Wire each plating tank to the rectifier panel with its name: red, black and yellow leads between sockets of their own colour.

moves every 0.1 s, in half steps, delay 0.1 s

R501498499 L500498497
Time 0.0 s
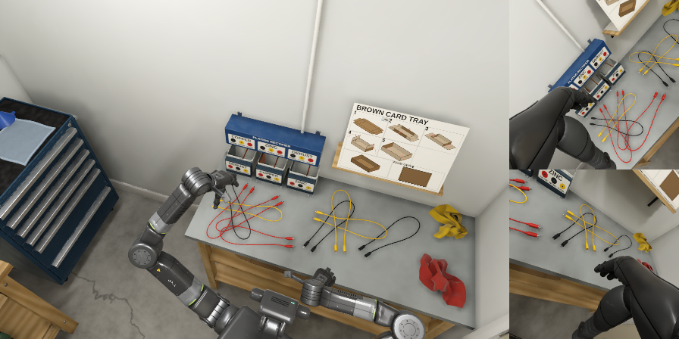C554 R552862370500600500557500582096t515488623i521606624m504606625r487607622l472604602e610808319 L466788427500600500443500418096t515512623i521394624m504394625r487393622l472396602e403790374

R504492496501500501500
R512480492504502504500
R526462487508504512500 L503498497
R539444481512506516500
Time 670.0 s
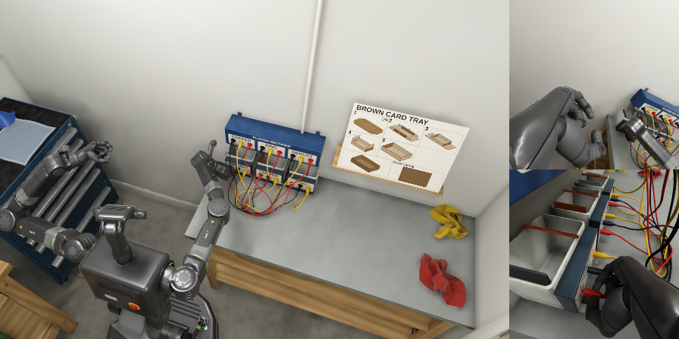C554 R457892530510586549591512461000t516536606i518557609m506545562r490543556l478542551e454847443 L342809490591542503503500400010t518471607i518436608m506457574r490459565l478461559e247837430

R510502520
R512502519
hold
hold
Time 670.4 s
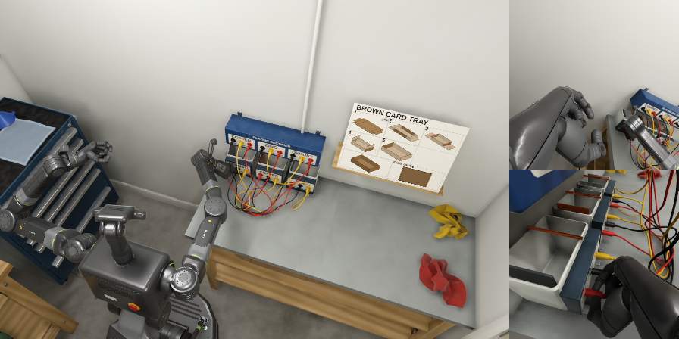C554 R458891532510587549591511461000t513537605i518557609m506545562r490543556l478542551e451846443 L342809490591542503503500400010t518471607i518436608m506457574r490459565l478461559e247837430

R509502510
R507502505
R504502499
R502502496
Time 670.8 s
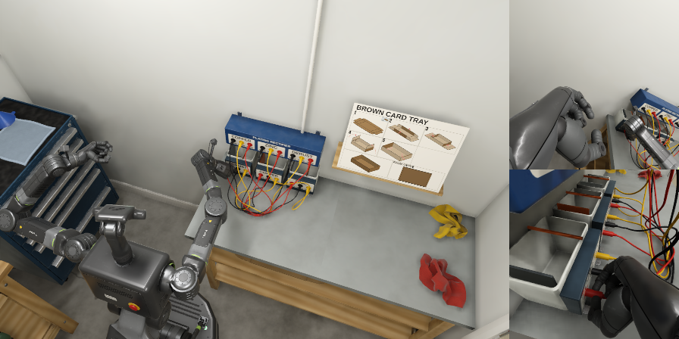C554 R458891532510586550591511461000t513537605i518557609m506545562r490543556l478542551e452847443 L342809491591542503503500400010t518471607i518436608m506457574r490459565l478461559e247837430

R502502496
R503502497
hold
hold
Rt503512493i502487492
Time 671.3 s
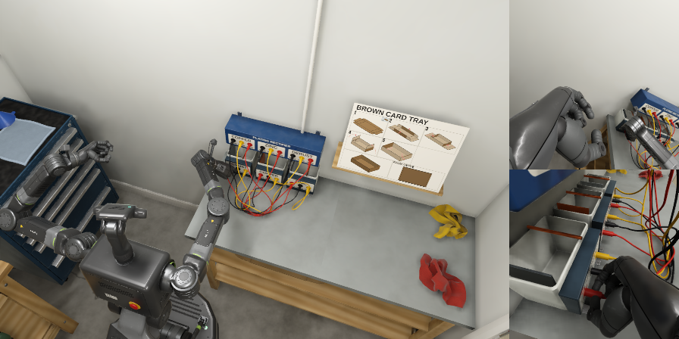C554 R458891531510586550592511461000t515536606i519557609m506545562r490543556l478542551e454847443 L342810491591542503503499400010t518471607i518436608m506457574r490459565l478461559e247837430

Rt499500500i500499500
Rt499499500i499501500
Rt499498500i497502500
Rt500498499i499503499
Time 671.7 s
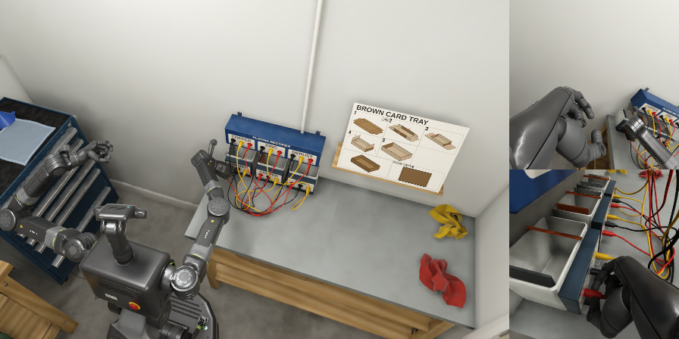C554 R458891531510586550592512462002t514535606i519558610m506545562r490543556l478542551e454847443 L342810491591542503503500400010t518471607i518436608m506457574r490459565l478461559e247837430

Rt500497500i499503500
Rt501494501i498508499m500499504r500498503l501498502
Rt502497501i498509499m500498507r500497504l501498503
Rt503498500m500499508r500498507l501498506
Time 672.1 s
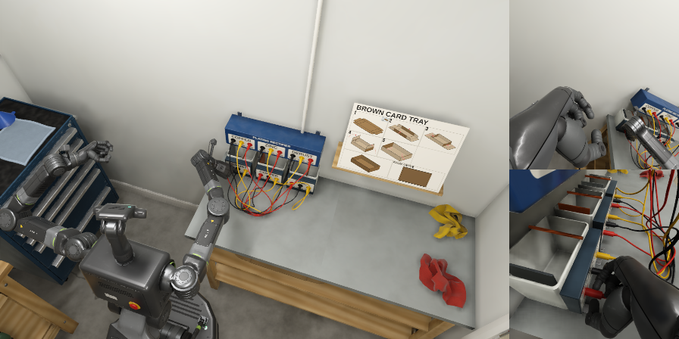C554 R457891532509586550592512462008t514530606i519561608m506544564r490542557l478541552e454846443 L342810491591542503503499400010t518471607i518436608m506457574r490459565l478461559e247837430

Ri498508500m500500507
R508498490m500500505r500499503
R508490485r500500502l500500502e516490497
R504480480501500501500i498506501r500500502l500500502
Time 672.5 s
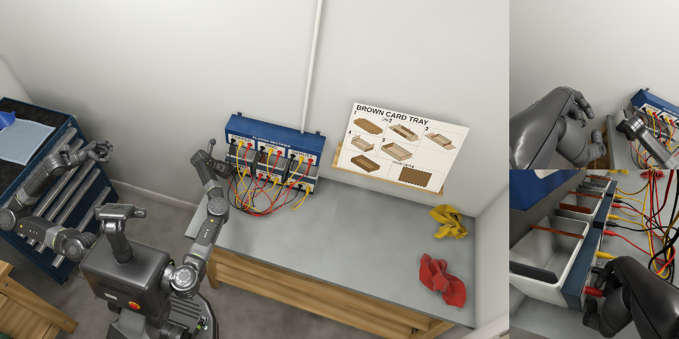C554 R457891532509586550592512462010t517529606i518564606m507543573r490540563l479539557e454846443 L342810491591542503503499400010t518471607i518436608m506457574r490459565l478461559e247837430

R494468476501496501500r500500502
R472462472503490500500i498503501m500500501r500500502
R445458469506482500500i500497500
R426456462507474499500i500495500
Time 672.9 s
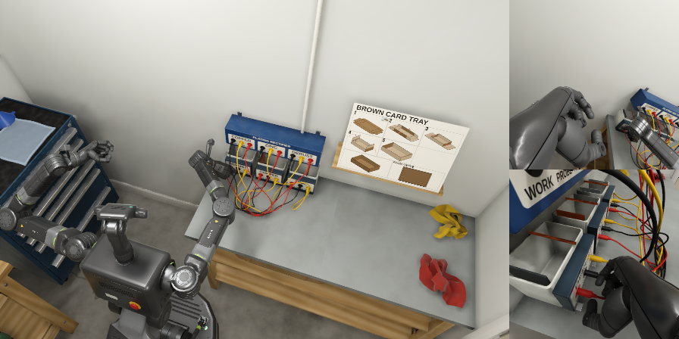C554 R454885527507586551593512466012t517529606i517570608m506543574r490540566l478539559e459844441 L343810491590542502503500400010t518471607i518436608m506457574r490459565l478461559e247837430

R420452453507468499500e535480485
R430448440507464499500i500497500e545476478
R442444426507460499500i500499500e555476469
R452438414510456499500e564476461
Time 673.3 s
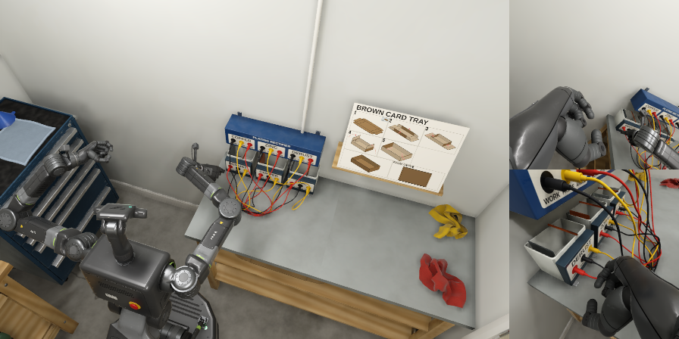C554 R439876518497583556599512488010t517529606i518565608m507543574r490540566l478539559e466840438 L342810491591542502503499400010t518471607i518436608m506457574r490459565l478461559e247837430

R458436406511456501500e568476456
R463434402510454502500e565474453
R464434400508454503500
R467436406508456503500
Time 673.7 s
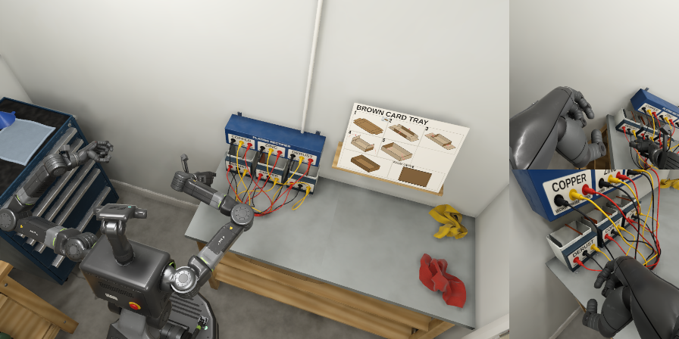C554 R429863500479579558598512518010t517529606i518565608m507543574r490540566l478539559e479835429 L342810491591542502503500400010t518471607i518436608m506457574r490459565l478461559e247837430

R469444415508462503500
R475454434508468503500
R483466451505476503500e524486473
R490480468503486503500
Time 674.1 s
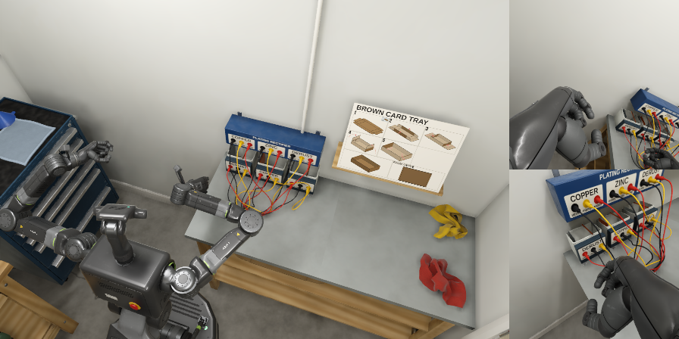C554 R423853485464575556590512542010t517529606i518565608m507543574r490540566l478539559e488833421 L342810491591542503503500400010t518471607i518436608m506457574r490459565l478461559e247837430

hold
R499496496
hold
hold
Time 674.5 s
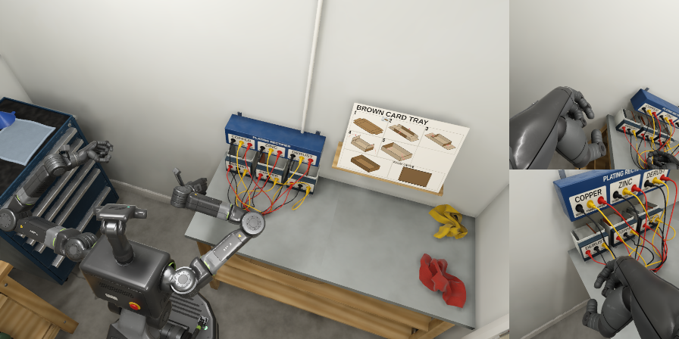C554 R422852483461574555588512546010t517529606i518565608m507543574r490540566l478539559e490831419 L342810491591542503503499400010t518471607i518436608m506457574r490459565l478461559e247837430

R513490496503498500500
R526482496504494502500
R544468495508492500500
R558456493513488502500
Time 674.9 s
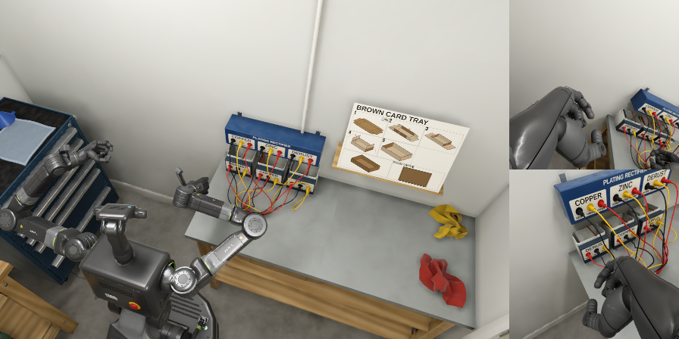C554 R424850483459573555587512548010t517529606i518565608m507543574r490540566l478539559e492831417 L342810491591542503503499400010t518471607i518436608m506457574r490459565l478461559e247837430

R580440490517484504500
R593430484519480507500
R602420470521480508500e565508363
R599418454522478510500
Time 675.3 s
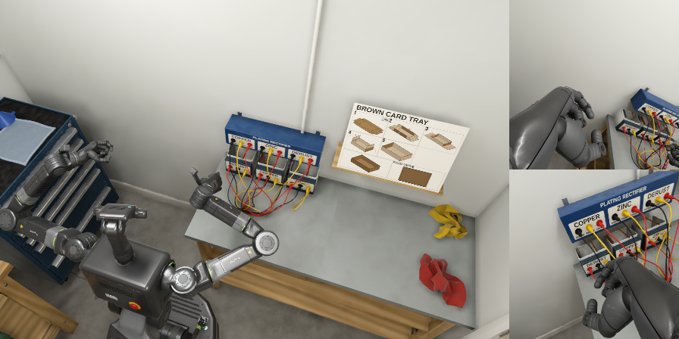C554 R439838481451565558581508558010t517529606i518565608m507543574r490540566l478539559e502833401 L342810491591542502503500400010t518471607i518436608m506457574r490459565l478461559e247837430

R590418435522478510500
R581424422522478510500
R570428413519480510500
R562432410518482511500
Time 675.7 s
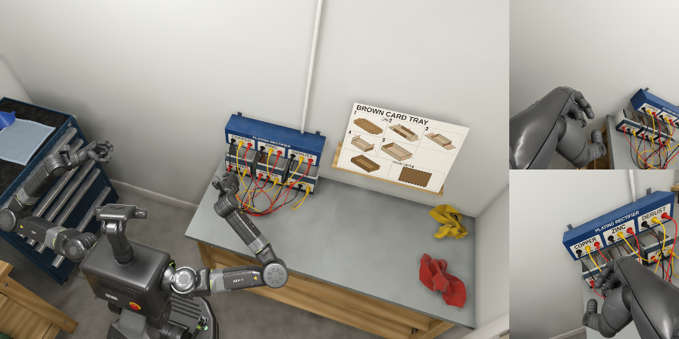C554 R456822468439553559571504570010t517529606i518565608m507543574r490540566l478539559e510835373 L342810491591542502503500400010t518471607i518436608m506457574r490459565l478461559e247837430

R550444418515484508500
R541454431512486508500
R530466452508490506500
R520476469504492504500
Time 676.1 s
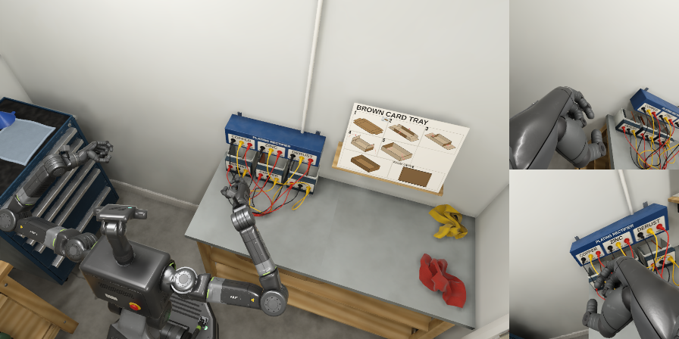C554 R465811453431544557564500577010t517529606i518565608m507543574r490540566l478539559e510837350 L342809491591542503503500400010t518471607i518436608m506457574r490459565l478461559e247837430

R509490486501496501500
hold
hold
hold
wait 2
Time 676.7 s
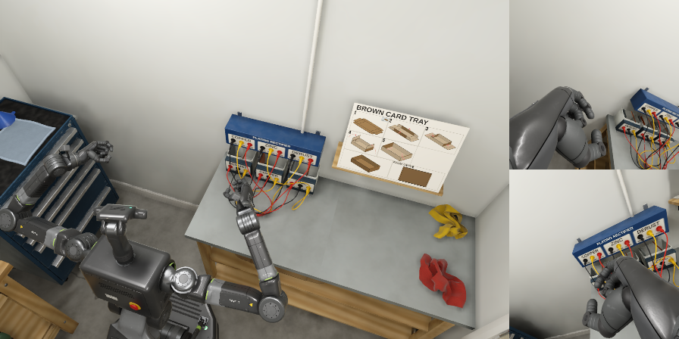C554 R467809450429543556562500579010t517529606i518565608m507543574r490540566l478539559e508837344 L342809491591542503503500400010t518471607i518436608m506457574r490459565l478461559e247837430

R499500501
hold
R499500501
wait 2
R501500501
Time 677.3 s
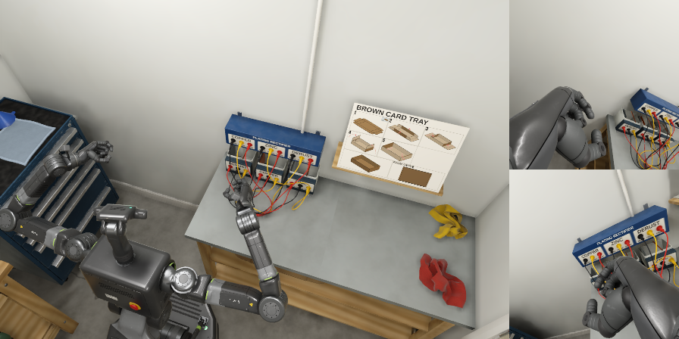C554 R466810450429543556562500579010t517529606i518565608m507543574r490540566l478539559e508837345 L342809491591542503503500400010t518471607i518436608m506457574r490459565l478461559e247837430

hold
hold
hold
hold
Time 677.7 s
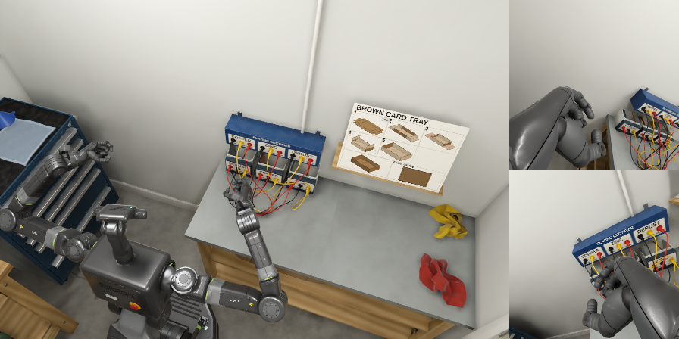C554 R466810450429543556562500579010t517529606i518565608m507543574r490540566l478539559e508837345 L342809491591542503503500400010t518471607i518436608m506457574r490459565l478461559e247837430

done
